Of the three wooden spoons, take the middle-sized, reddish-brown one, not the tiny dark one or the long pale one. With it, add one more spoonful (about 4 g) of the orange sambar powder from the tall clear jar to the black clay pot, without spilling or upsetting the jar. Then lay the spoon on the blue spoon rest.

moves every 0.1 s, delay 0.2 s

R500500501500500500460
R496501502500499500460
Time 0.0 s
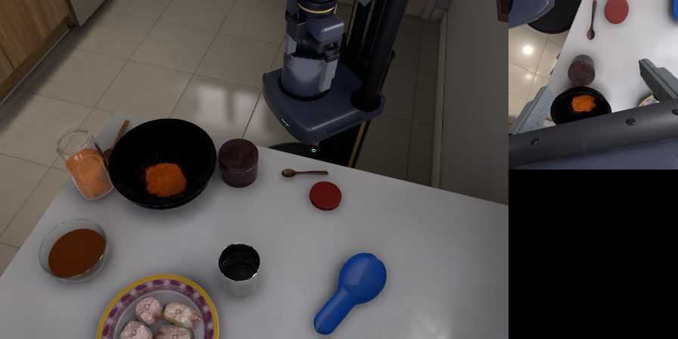C554 R526636411500600501547501412110e540589493

R491503504500498501460
R482508508499496501460
R471513513498494502460
R460517517498492503460
R452520520498490504462
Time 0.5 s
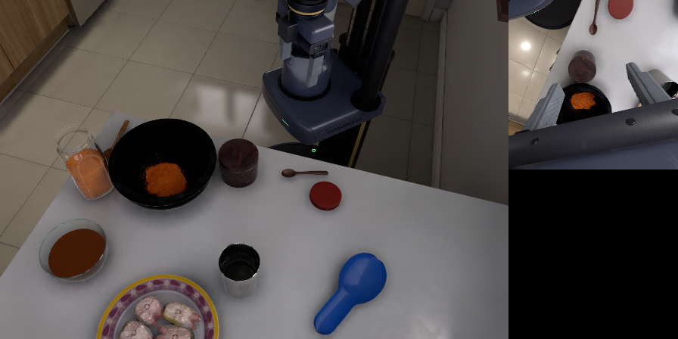C554 R518640413498600499553500415071e541589496

R448523521497488504500
R446523522497488504500
R446524522497488504500
R446524521497488504500
R447524521497488504500
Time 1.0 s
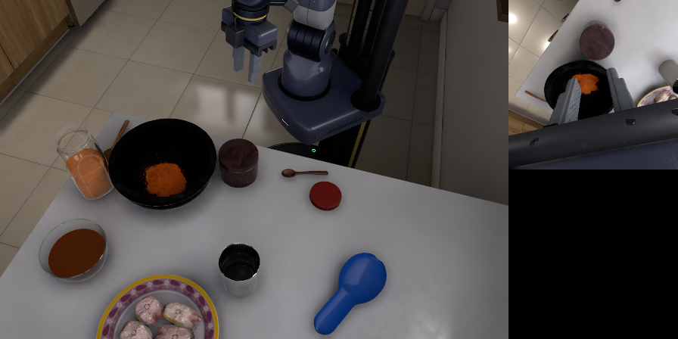C554 R491652424493600493569500428033e541589499

R448524520497489504500
R449524520496489504500
R451524520496489504500
R451525520497489504500
R452525518497489503500
